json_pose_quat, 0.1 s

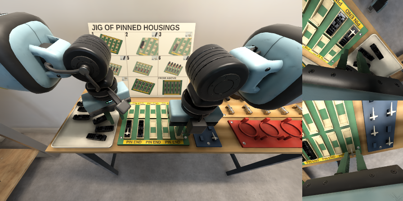R 385 -99 51, -1 0 -100, 0 -100 0, 18. L 433 118 52, 0 0 -100, -52 85 0, 25. Base. Head 0 48. Camera 236 0 356, 67 0 -74, 0 -100 0
{"right": {"position": [0.385, -0.099, 0.051], "rotation": [0.001, 1.000, -0.001, -0.003], "gripper": 0.018}, "left": {"position": [0.433, 0.118, 0.052], "rotation": [0.001, 0.269, -0.963, -0.001], "gripper": 0.025}, "base": [0.000, 0.000, 0.000], "head": [0.001, 0.830]}

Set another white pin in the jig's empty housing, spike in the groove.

{"right": {"position": [0.388, -0.044, 0.051], "rotation": [-0.001, 1.000, 0.003, -0.002], "gripper": 0.016}, "left": {"position": [0.446, 0.180, 0.052], "rotation": [-0.003, 0.464, -0.886, 0.000]}, "head": [0.000, 0.830]}
